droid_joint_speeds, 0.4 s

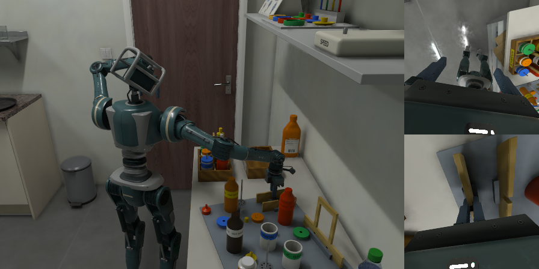R joints 96 118 -114 75 92 -71 10, 121 -717 51, 0 0 -100, -79 -61 0, 9. L joints 135 36 -95 108 132 -99 74, 334 114 416, 0 0 -100, 0 -100 0, 110. Torso joints 494. Base. Camera -1247 -933 982, 84 37 -41, 40 -92 -1

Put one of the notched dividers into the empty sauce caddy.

[-0.04, 0.08, 0.46, 0.16, -0.12, -0.41, 0.10, 1.00, -0.02, 0.01, -0.01, 0.03, -0.02, 0.02, 0.01, 0.00, 0.011, 0.000, 0.000, 0.000]
